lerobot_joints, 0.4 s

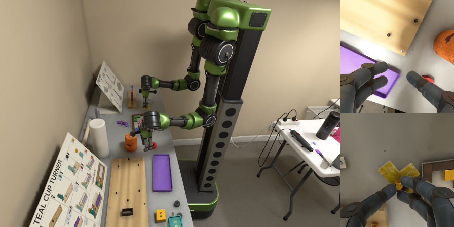R joints -15 -7 107 -41 -104 -90, 415 -202 907, 0 0 -100, -11 99 0, 2, tips 0 -10 145, 12 13 147, -12 6 146. L joints 28 -9 119 42 -107 101, 386 303 962, 0 0 -100, 42 -91 0, 27, tips 0 23 145, 12 -22 147, -12 -21 146. Torso joints 740. Base. Camera 347 1076 1726, -8 -82 -57, -100 5 8
{"right_j1.pos": -15.3, "right_j2.pos": -6.6, "right_j3.pos": 107.2, "right_j4.pos": -40.8, "right_j5.pos": -103.7, "right_j6.pos": -90.0, "right_grip.pos": 1, "right_thumb_x.pos": 0.0, "right_thumb_y.pos": -9.5, "right_thumb_z.pos": 145.3, "right_index_x.pos": 11.5, "right_index_y.pos": 12.6, "right_index_z.pos": 147.1, "right_middle_x.pos": -11.5, "right_middle_y.pos": 5.8, "right_middle_z.pos": 145.8, "left_j1.pos": 28.2, "left_j2.pos": -9.4, "left_j3.pos": 119.1, "left_j4.pos": 42.3, "left_j5.pos": -106.9, "left_j6.pos": 100.7, "left_grip.pos": 22, "left_thumb_x.pos": 0.0, "left_thumb_y.pos": 22.6, "left_thumb_z.pos": 145.3, "left_index_x.pos": 11.5, "left_index_y.pos": -22.1, "left_index_z.pos": 146.8, "left_middle_x.pos": -11.5, "left_middle_y.pos": -21.3, "left_middle_z.pos": 146.3, "t1.pos": 739.9, "forward.pos": 0.0, "left.pos": 0.0, "turn_left.pos": 0.0}

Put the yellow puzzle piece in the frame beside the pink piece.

{"right_j1.pos": -28.3, "right_j2.pos": -2.5, "right_j3.pos": 106.5, "right_j4.pos": -38.8, "right_j5.pos": -93.4, "right_j6.pos": -107.6, "right_grip.pos": 0, "right_thumb_x.pos": 0.0, "right_thumb_y.pos": -7.5, "right_thumb_z.pos": 144.3, "right_index_x.pos": 11.5, "right_index_y.pos": 7.7, "right_index_z.pos": 145.8, "right_middle_x.pos": -11.5, "right_middle_y.pos": 5.9, "right_middle_z.pos": 145.8, "left_j1.pos": 28.2, "left_j2.pos": -9.4, "left_j3.pos": 119.1, "left_j4.pos": 42.3, "left_j5.pos": -106.9, "left_j6.pos": 100.7, "left_grip.pos": 22, "left_thumb_x.pos": 0.0, "left_thumb_y.pos": 23.1, "left_thumb_z.pos": 145.3, "left_index_x.pos": 11.5, "left_index_y.pos": -22.6, "left_index_z.pos": 146.1, "left_middle_x.pos": -11.5, "left_middle_y.pos": -21.8, "left_middle_z.pos": 146.0, "t1.pos": 739.9, "forward.pos": 0.1, "left.pos": 0.0, "turn_left.pos": 0.0}
